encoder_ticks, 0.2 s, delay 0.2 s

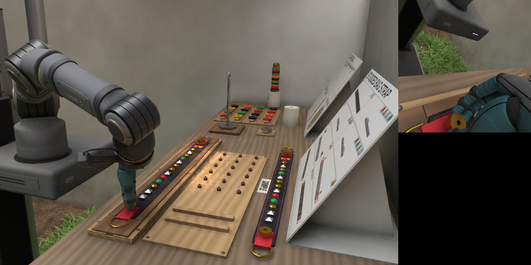R joints 50 60 39 54 -10 104 -140, 450 -202 820, 0 0 -100, -51 86 0, 15, tips 12 24 105, 20 51 105, 6 52 105. Torso joints 433. Base. Camera 778 -741 1140, -32 91 -28, 94 33 1
2618,2735,2486,2661,1933,3228,457,15,12,24,105,20,51,105,6,52,105,433,0,0,2048

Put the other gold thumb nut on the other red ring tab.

2620,2736,2485,2668,1934,3218,459,0,16,42,99,18,41,102,6,44,102,432,0,0,2048
